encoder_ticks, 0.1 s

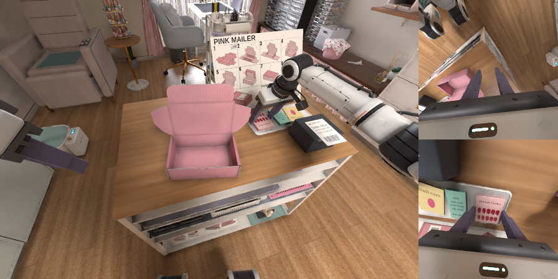R joints 69 31 -63 63 63 -78 11, 663 -246 728, 30 8 -95, -27 96 0, 74. L joints 77 71 -45 139 98 -103 51, 344 259 911, 30 -8 -95, 26 97 0, 40. Torso joints 215. Base. Head -3 48. Camera 149 -4 1182, 67 -4 -74, -5 -100 0
2836,2401,1336,2768,2768,1157,2174,74,2923,2859,1537,3632,3163,873,2632,40,215,0,0,2048,2014,2595

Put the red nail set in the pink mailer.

2841,2402,1338,2771,2769,1151,2175,72,2923,2860,1537,3632,3163,873,2632,40,215,0,0,2048,2014,2594
